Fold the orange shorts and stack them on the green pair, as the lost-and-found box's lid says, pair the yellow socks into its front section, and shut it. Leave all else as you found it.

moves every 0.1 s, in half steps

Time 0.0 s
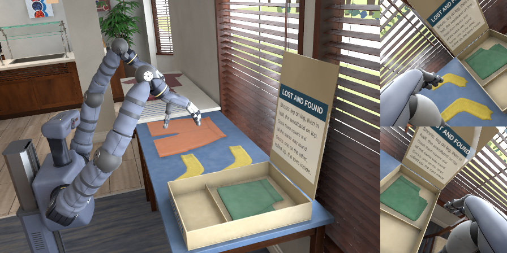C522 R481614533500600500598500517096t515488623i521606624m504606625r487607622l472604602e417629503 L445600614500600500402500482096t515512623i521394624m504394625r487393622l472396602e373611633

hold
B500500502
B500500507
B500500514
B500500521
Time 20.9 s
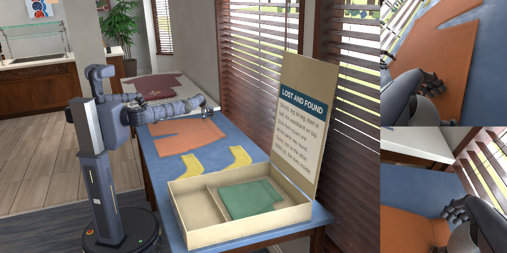C522 R511733851500600500551500586055t515513625i521582625m504583625r488583622l472585609e477674754 L402733852501600500417501556056t515488624i521418625m504418625r488417622l472415609e318674829

Ri500495500m500495500r500495500 L500506500i500505500m500505500r500505500
R502506499i500495500m500495500r500495500l500495500 L500504500t500495500r500505500l500505500
Rt500504500i500495500m500495500r500495500l500495500 Lt500496500i500505500m500505500r500505500l500505500
Rt500504500i500495500m500495500r500495500l500494500 Lt500496500i500505500m500505500r500505500l500505500
Rt500505500i500495500m500495500r500495500l500494500 Lt500496500i500505500r500505500l500505500
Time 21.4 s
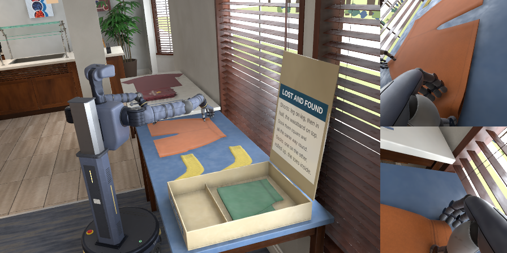C522 R511733851500600500551500586045t515514624i521574626m504575625r488575622l472575609e477673754 L402733852501600500417501556044t515482624i521421626m504424625r488425622l472424609e318674829

Ri500495500m500495500r500495500l500495500 Lt500496500i500505500m500505500r500505500l500505500
Rt500505500i500494500m500495500r500495500l500495500 Lt500496500i500506500m500505500r500505500l500505500
Rt500506500i500494500m500495500r500495500l500495500 Lt500496500m500505500r500505500l500505500
Rt500501500i500494500m500495500r500495500l500495500 Lt500496500i500506500m500505500r500505500l500505500
Ri500494500m500495500r500495500l500495500 Lt500496500i500506500m500505500r500505500l500505500
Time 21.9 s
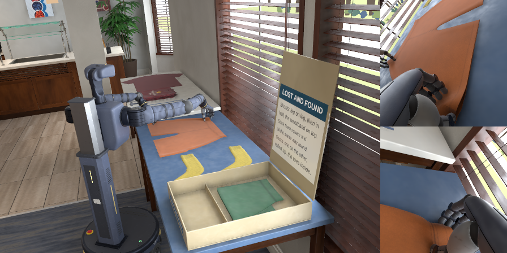C522 R511733851500600500551500586037t515514625i521566626m504567625r488567622l472568609e477673754 L402733852501600500417501556035t515477624i521425626m504430626r488433622l472432609e318674829

Ri500494500m500495500r500495500l500495500 Lt500496500i500507500m500505500r500505500l500505500
Ri500494500m500495500r500495500l500495500 Lt500496500i500508499m500506500r500505500l500505500
R501506502i500493500m500495500r500495500l500495500 Lt500495500i500508499m500506499r500505500l500505500
Ri500493500m500495500r500495500l500495500 Lt500495500i500508499m500506499r500505500l500505500
Ri500493499m500495500r500495500l501495500 Lt500495500i500506500m500507499r500505500l500505500
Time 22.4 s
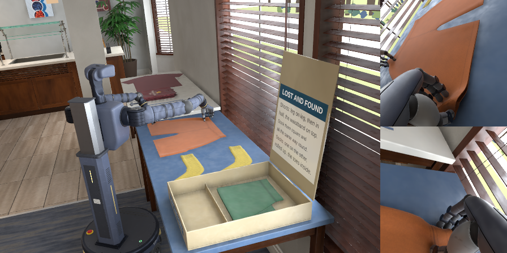C522 R511733851500600500551500586030t515514625i521557626m504559625r488560622l472560609e477674754 L402733852501600500417501556022t516471625i521433626m504435626r488441622l472440609e318674829

Ri500493499m500495500r500495500l501495500 Lt500495500i500505500r500505500l500505500
Ri500493499m500495500r500495500l500495500 Lt499495500i500506500m500506500r500505500l501505500
Rm500495500r500494500l500495500 Lt499495500i500507500m500506500r500506500l501505500
Ri500495499m500495500r500494500l500495500 Lt500495500i500507499m500507499r500506500l500505500
Ri500496499m500495500r500494500l500495500 Lt500495500i500508499m500503499r500506500l500505500
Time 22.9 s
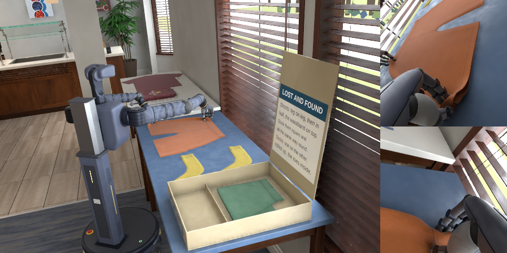C522 R511733851500600500551500586022t515514625i521549625m504553626r488552622l472553609e477674754 L403732852501600500418501557010t515465625i521440626m504439627r488448622l472447609e318674829

Rm500494500r500495500 Lt500494500i500507500r500505499l500504500
Rt500516499i499498499m500498499 Lt500494500i500506500
Rt502533493i498490495m500494496 Lt500493499i500507499
Rt504547485i498482491m501491494 Lt500492499i500503498
Rt504544481i498481489m501489494 Lt500492499
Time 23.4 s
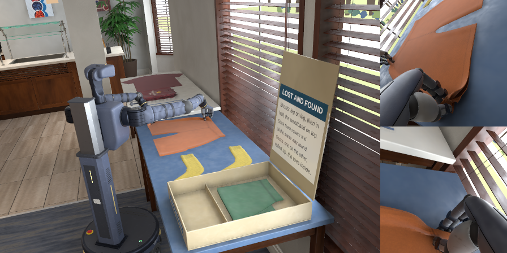C522 R511733851500600500551500586002t516528624i519545624m505545623r488547622l472549609e477674754 L402732852501600500417501556003t515459626i521442627m504441626r487452622l472451609e318674829

Ri499480489 Lt501490496i500510497m500503499r500499500l500497500
Rt504540481m500490495 Lt503476488i499519494m501507497
Rt504541481 Lt505461478i498529489m501513495r500501500l500499500
Lt506457475i497530486m501513494r500501500l500501500
hold
Rt504542480
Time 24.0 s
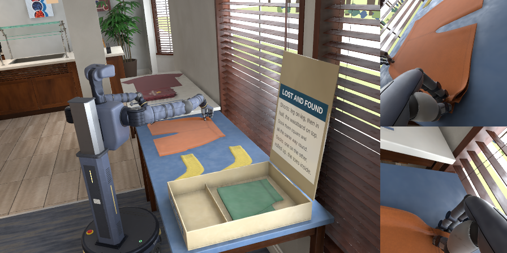C522 R511733851500600500551500586001t517529624i521546624m505545624r488547622l472549609e477674754 L402732852501600500417501556000t515458625i522444627m504443625r487451622l472450609e318674829

hold
R503502501 L497502502499502503500
R503496501500498500500 L497494502501504502500
R503490501502496499500 L500482500501504502500i497528486
R503482498502496499500 L499468498501506502500
R502474496503496498500e507482488 L500460496503506501500
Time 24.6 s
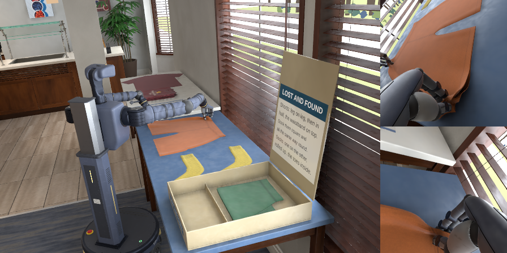C522 R511731851500600501549500587001t517529624i521546624m505545624r488547622l472549609e478673753 L402729852500600500419500559000t515458625i521443627m504443625r487451622l472450609e318672829

R501472494503494498500 L502454492503508501500
R502470492503492498500 L502452489502508503500
R503468491505492497500 L503448486502508503500
R502464489505492497500 L505442482502510503500
R502462484504492495500 L506440477502510503500
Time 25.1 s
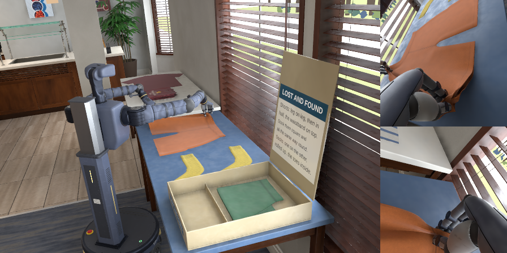C522 R511723849503600505543495590001t517529624i521546624m505545624r488547622l472549609e480669747 L403715849498600503424497565000t515457625i521443627m504443625r487451622l472450609e319664828

R501462480505492492500 L509440470502510503500e513460494
R504462476506492491500 L511438465503512505500e512454490
R504462473507492488500 L512436459503512505500
R505460471507492488500 L516438454502512506500
R504462466505490490500e515486453 L515442450500512504500
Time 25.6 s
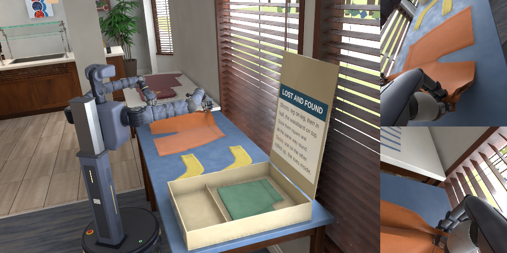C522 R512713843511599510535486593001t517530624i521547624m505545624r488547622l472549609e485667736 L406698839494600506432491573000t515457625i521443627m504443625r487451622l472450609e323653826

R503464465506490487500e513484451 L519444445500512504500
R504468462506492487500 L519446440502512506500
R504470459504492488500 L520450435502510506500
R506472458504492488500 L521456434503510505500e523464480
R506474458505492490500 L520462432502512506500e528466477
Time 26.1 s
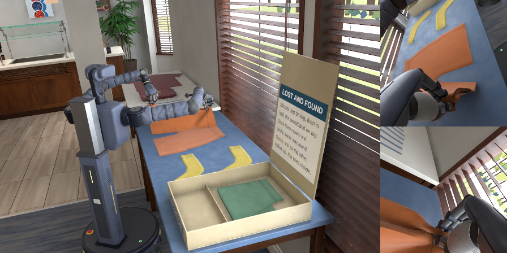C522 R513705833522596517525478594001t518530624i521547625m505545624r488547622l472549609e488664722 L412683822491599509441487579000t515457625i521443627m504443625r487451622l472450609e329644821

R506478458503492491500 L520466432500512504500
R506482458503492491500 L523470433500510504500
R506484461503492493500 L521474434502510503500
R506488461503492493500 L520480435502510503500
R506490461501492494500 L518484439500508504500e528482477
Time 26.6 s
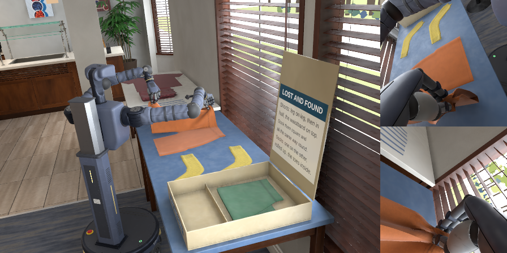C522 R515700822528593522516473595001t518530624i521547625m505545624r488547622l472549609e488665709 L418676804488598512450483585000t515457625i521443627m504443625r487451622l472450609e338638815

R506492465501494497500 L516488444499508503500e526484478
R505494471502494499500 L515492450501508502500e523490480
R504496473502496499500 L514494455501506502500e521492481
R504496476501496497500 L513496461501506502500
R503498479 L509498466
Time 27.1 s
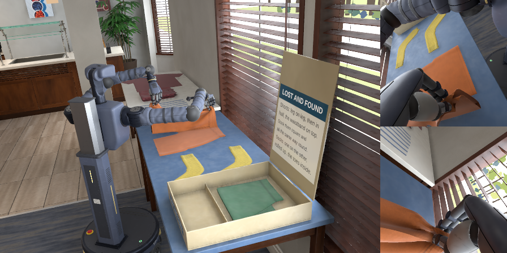C522 R517698813529592524511471595001t518530624i521548625m504545624r488547622l472549609e488666700 L422674790486598514456481588000t515457625i521443627m504443625r487451622l472450609e344635809

R502500484500498500500 L505498478500504500500
hold
L499500498
hold
hold
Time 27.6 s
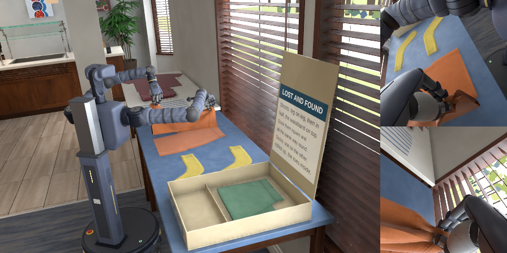C522 R517698812529592525510471595001t518531624i521548625m504545624r488547622l472549609e487667698 L422674787486598515458481588000t515457625i521443627m504443625r487451622l472450609e345635808

R500498500 L500498500
hold
hold
hold
hold
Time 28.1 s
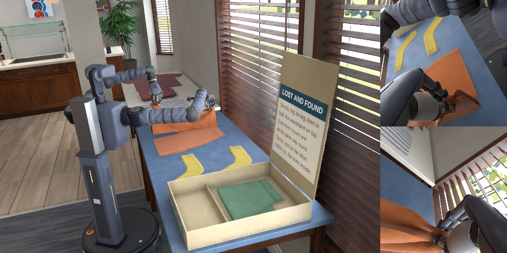C522 R517698812529592525510471595001t518531624i521548625m504545624r488547622l472549609e487666698 L423673787486598515457481588000t515457625i521443627m504443625r487451622l472450609e345635808

hold
hold
hold
hold
hold
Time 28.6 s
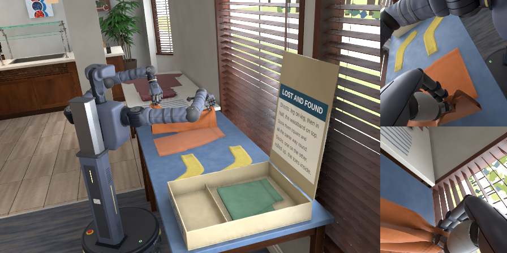C522 R517698812529592525510471595001t518531624i521548625m504545624r488547622l472549609e487666698 L423673787486598515457481588000t515457625i521443627m504443625r487451622l472450609e345635808

hold
hold
hold
hold
hold
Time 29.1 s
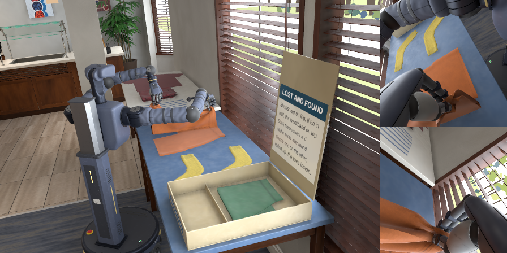C522 R517698812529592525510471595001t518531624i521548625m504545624r488547622l472549609e487666698 L423673787486598515457481588000t515457625i521443627m504443625r487451622l472450609e345635808

R498500501
R498500504500498500500 L498500501500498500500 B500500499
L497500502 B500500497
R497498502 B500500496
R496498505 L497498502 B500500494
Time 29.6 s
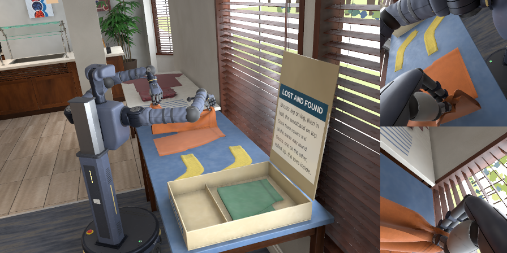C522 R517698811529592525510471595001t518531624i521548625m504545624r488547622l472549609e487666698 L423674787486598515457481588000t515457625i521443627m504443625r487451622l472450609e345635809

R494498509500498500500 L495498503 B500500493
R493500512 L493500504500498500500 B500500492
R491500515499498498500 L493500507 B500500491
R489498519499496498500 L491500508500496500500 B500500489
R487498520500496500500 L491498508500496500500 B500500488
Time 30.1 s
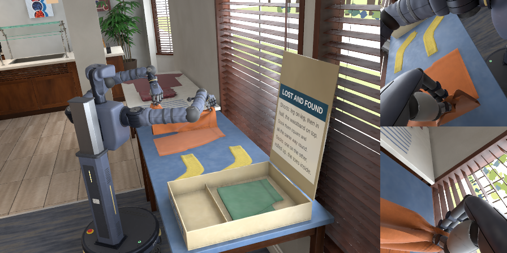C522 R518698810530592524511472595001t518531624i521548625m504545624r488547622l472549609e487666697 L423674786486598515459481589000t515457625i521443627m504443625r487451622l472450609e346635810

R486500523500496500500 L489498509500496500500 B500500487
R484500527500496500500 L488500510500496500500 B500500486
R482498531500494500500 L485500514500494500500 B500500484
R480498532502494499500 L484500515500494500500 B500500483
R480498535502494499500 L484498515498494501500e480492510 B500500483
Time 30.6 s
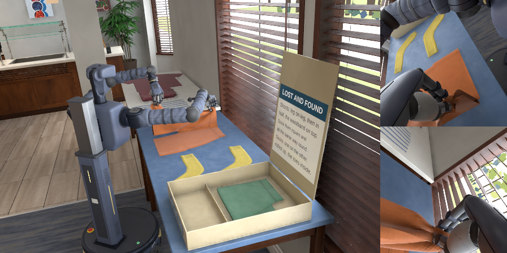C522 R519698807530592524512472595001t518531624i521548625m504545624r488547622l472549609e487665695 L424674785487598515459481589000t515457625i521443627m504443625r487451622l472450609e348635813

R477498539500494500500 L482498516498494501500 B500500482
R477500541500492500500 L481498519500494500500 B500500481
R475500542500492500500 L481500519500494500500 B500500480
R473498543500492500500 L481500519500492500500 B500500480
R474498545500492500500e501490535 L480500520500492500500 B500500479
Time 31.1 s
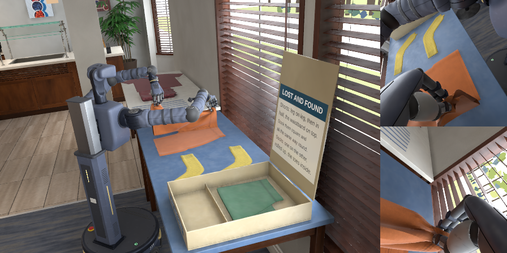C522 R520698806530593524512472595001t518531624i521548625m504545624r488547622l472549609e487665694 L425673785487598515460481590000t515457625i521443627m504443625r487451622l472450609e349634817

R472500549502492499500 L478498521500492500500 B500500478
R472498549502492499500 L476498522501492502500 B500500477
R470500550500492500500 L477500524500492500500 B500500477
R469498551500492500500 L477500524500492500500e469494515 B500500476
R468500554500490500500 L477498524500490500500e468490513 B500500476
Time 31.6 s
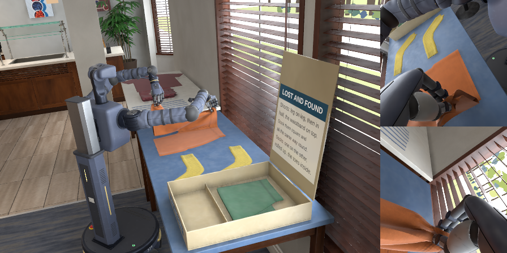C522 R520698805530592524513472595001t518531624i521548625m504545624r488547622l472549609e486663693 L425674785487598515461481590000t515457625i521443627m504443625r487451622l472450609e351633822

R468500554500490500500 L475498523500490500500 B500500476
R469500556500490500500 L475500523500490500500 B500500476
R468498557500490500500 L476500525500490500500 B500500476
R468498557502490499500 L474500526500492500500 B500500476
R468498557502492499500e497492547 L474500526498492501500 B500500476
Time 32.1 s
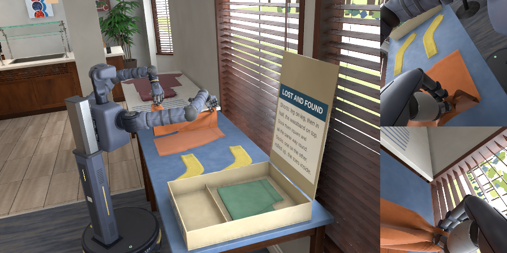C522 R521698805530592524513472595001t518531624i521548625m504545624r488547622l472549609e484663694 L425674784487598515461481590000t515457625i521443627m504443625r487451622l472450609e352633827

R468500557500492500500 L476498525498490501500 B500500476
R468498557500490500500 L476498525501490502500 B500500476
R468500557500490500500 L476500525501490502500e468494513 B500500476
R468500554501490497500 L476500525500490500500e464492514 B500500476
R468500554502490499500 L475498523500492500500 B500500477
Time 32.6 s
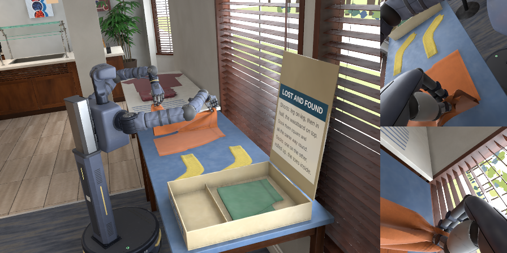C522 R521698805530592524513472595001t518531624i521548625m504545624r488547622l472549609e481662694 L425674784486598515460481590000t515457625i521443627m504443625r487451622l472450609e354632831

R468498554500490500500 L475498523500492500500 B500500478
R469498556500490500500 L476498525500490500500 B500500479
R471500554500492500500 L477500524500490500500 B500500479
R470500550500492500500e492498543 L479500523500492500500 B500500479
R473498546500492500500e492494543 L478500521500492500500 B500500480
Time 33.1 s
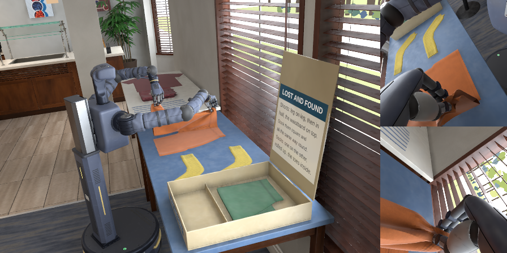C522 R520698806530593524513472595001t518531624i521548625m504545624r488547622l472549609e478663696 L425674785487598515460481590000t515457625i521443627m504443625r487451622l472450609e355633835

R473498546502492499500 L478498521500492500500 B500500481
R473500546502492499500 L478498521500492500500 B500500482
R474500545500492500500 L480498520500494500500 B500500483
R476500544500492500500 L481500519501494502500 B500500485
R477498541500494500500 L483500518501492502500e474494507 B500500486
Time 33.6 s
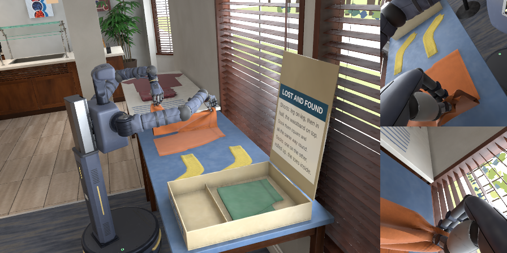C522 R519698807529592524512471595001t518531624i521548625m504545624r488547622l472549609e475664699 L424673785487598515460481589000t515457625i521443627m504443625r487451622l472450609e356634838

R478500536499494498500 L484500515500494500500 B500500486
R480498532499494498500 L485498514500494500500 B500500487
R483500530500494500500 L487498513500494500500 B500500488
R483498530 L487500513500496500500 B500500490
R484498527502496499500 L486500511500496500500 B500500491
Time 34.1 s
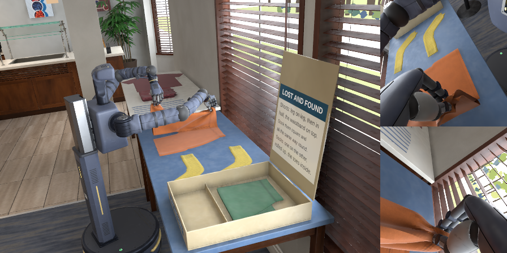C522 R519698808529593524512472595001t518531624i521548625m504545624r488547622l472549609e472664701 L424674786486598515459481589000t515457625i521443627m504443625r487451622l472450609e356634840

R486498526502496499500 L488498510500496500500 B500500493
R487500520500496500500e493496519 L489498509500496500500 B500500494
R488500518500496500500 L493500507 B500500495
R493498514 L494500506500498500500 B500500496
R493498512500498500500 L496498505
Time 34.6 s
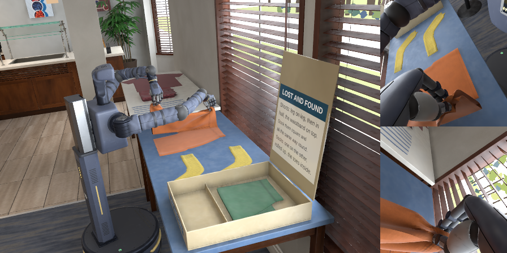C522 R518698810529592525510471595001t518531624i521548625m504545624r488547622l472549609e470664703 L423674787486598515458481589000t515457625i521443627m504443625r487451622l472450609e355635841

R494500509 L495498503500498500500
R495500508500498500500 L495500503
R497500507 L495500503
hold
hold
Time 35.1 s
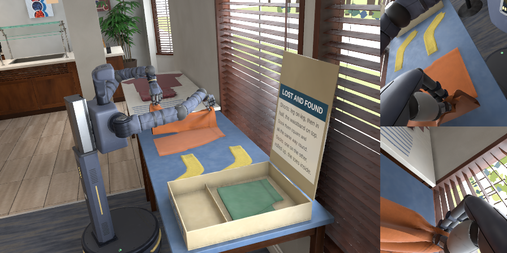C522 R517698812529592525509472595001t518531624i521548625m504545624r488547622l472549609e469665705 L422674788486598515457481588000t515457625i521443627m504443625r487451622l472450609e354635842

R499498498
hold
hold
hold
hold
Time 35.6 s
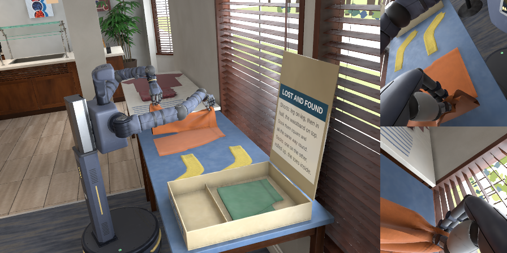C522 R517698812529592525509471595001t518531624i521548625m504545624r488547622l472549609e469664705 L422674788486598515457481588000t515457625i521443627m504443625r487451622l472450609e354635842

hold
hold
hold
hold
hold
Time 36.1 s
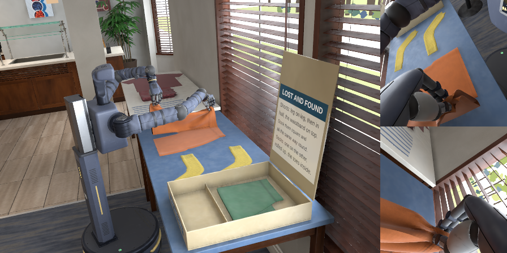C522 R517698812529592525509471595001t518531624i521548625m504545624r488547622l472549609e469664705 L422674788486598515457481588000t515457625i521443627m504443625r487451622l472450609e354635842

hold
hold
hold
hold
hold
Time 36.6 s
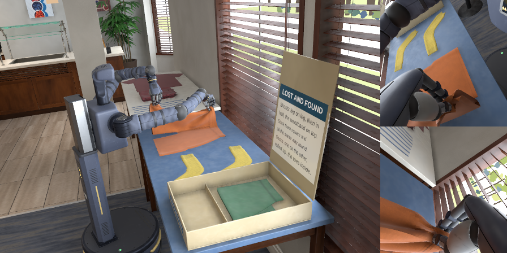C522 R517698812529592525509471595001t518531624i521548625m504545624r488547622l472549609e469664705 L422674788486598515457481588000t515457625i521443627m504443625r487451622l472450609e354635842

hold
hold
R502498492 L504500488500502500500
R504498483500498500500 L510500475501504502500
R505500475502496499500 L512502464501504502500
R506502472502496499500 L513502458501506502500
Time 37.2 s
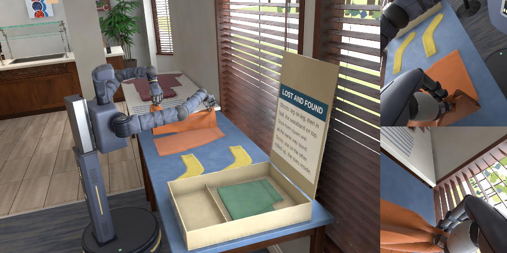C522 R517698809529592526508471595001t518531624i521548625m504545624r488547622l472549609e471665701 L424674783486598516459480589000t515457625i521443627m504443625r487451622l472450609e358634840

R505500471499494498500 L516504451501508502500
R505502468499494498500 L516506447501508502500e542486473
R508506464502494499500 L517510441501508502500e544486469
R508508461502492499500 L519514438502508503500e549492469
R507508460502492499500 L521520434502510503500e553494464
